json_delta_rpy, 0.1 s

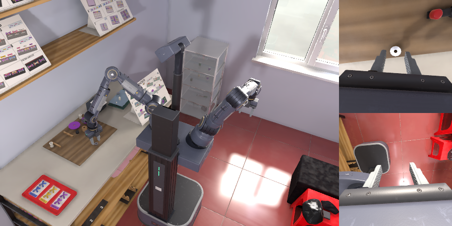R 295 -365 306, 0 0 -100, -1 -100 0, 62. L -216 512 50, 1 1 -100, 97 -23 0, 41. Base. Camera -1192 -511 1441, 69 33 -64, 46 -89 4

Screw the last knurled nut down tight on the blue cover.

{"left": {"position": {"x": 0.0, "y": 0.1, "z": -6.0}}}
